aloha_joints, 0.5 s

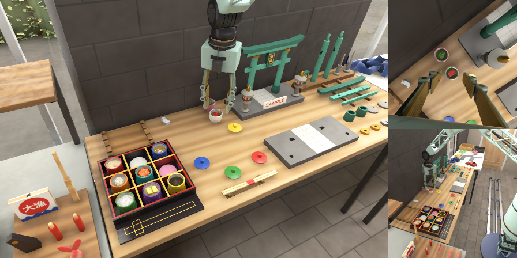R joints 97 58 78 0 44 37, -90 -925 882, 0 0 -100, -71 70 0, 72. Torso joints 188. Base. Camera 349 -229 1468, -33 -68 -66, -90 43 1
[1.699, 1.006, 1.362, -0.002, 0.776, 0.648, 0.41, 0.188, 0.000, 0.000, 0.000]

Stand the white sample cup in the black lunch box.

[1.697, 1.033, 1.360, -0.004, 0.749, 0.652, 0.41, 0.188, 0.000, 0.000, 0.000]
